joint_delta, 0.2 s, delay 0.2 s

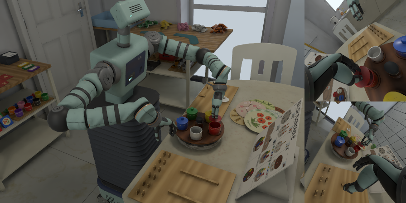R joints 26 90 -14 122 123 -66 -6, 420 -287 941, 0 0 -100, 51 86 0, 52, tips 13 7 105, 20 72 105, 5 72 105. L joints 78 34 -55 84 104 -76 5, 547 -19 907, -1 1 -100, -26 97 1, 8, tips 13 -28 104, 20 -47 105, 5 -50 105. Torso joints 203. Base. Camera 819 -1021 1637, -44 72 -53, 87 48 -7

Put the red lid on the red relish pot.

R499500501500500501499499t500500500i500500500m500500500 L485480497480473523476492t501491497i499505498m500504498
